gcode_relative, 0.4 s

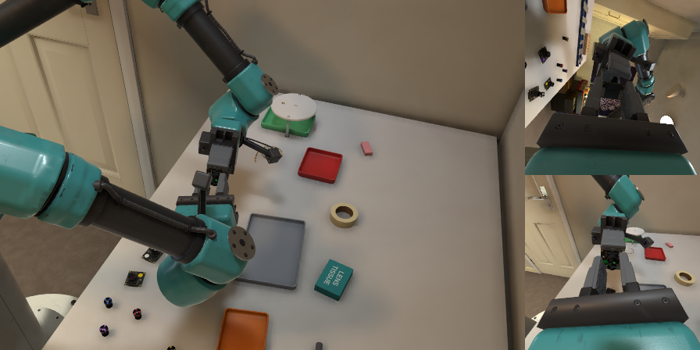R 657 -50 179, -1 100 0, 99 1 16, 24. L 656 -8 175, 0 -100 0, 10 0 99, 31. Camera 789 -651 765, -6 74 -67, 99 10 3

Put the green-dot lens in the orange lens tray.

T1 G91 G1 X0.4 Y0.7 Z0.1 A-0.3 B45.7 C0.1 S23.6
T2 G91 G1 X2.9 Y-0.2 Z1.0 A0.2 B-45.7 C0.1 S0.0
